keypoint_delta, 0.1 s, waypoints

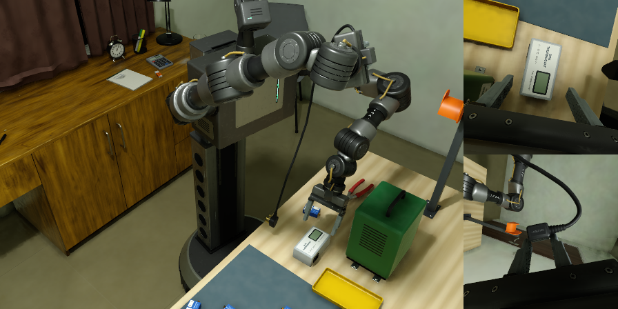R 298 460 931, 52 28 81, -22 -87 45, 32. L 281 1092 997, -26 91 -33, -78 0 62, 92. Base. Camera 1187, 0 63 78, 100 0 0

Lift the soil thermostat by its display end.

R500499500493473515507528487 L500506500500501500500500500 B500500500
